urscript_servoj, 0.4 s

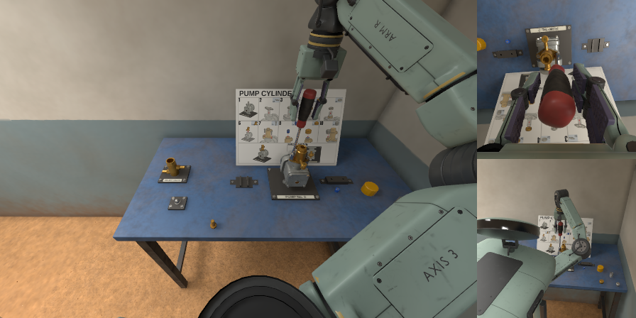R joints 51 115 -64 86 -65 115 -146, 696 -18 302, 0 0 -100, -22 98 0, 46. Torso joints 599. Base. Camera 235 24 533, 70 21 -69, 29 -96 0
servoj([0.8862, 2.0029, -1.1215, 1.4993, -1.1259, 2.0097, -2.5448])
rq_move(158)
set_torso([0.599])
set_base([0.000, 0.000, 0.0000])

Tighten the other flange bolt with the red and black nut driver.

servoj([0.8830, 1.9965, -1.1148, 1.4987, -1.1330, 2.0175, -2.6387])
rq_move(208)
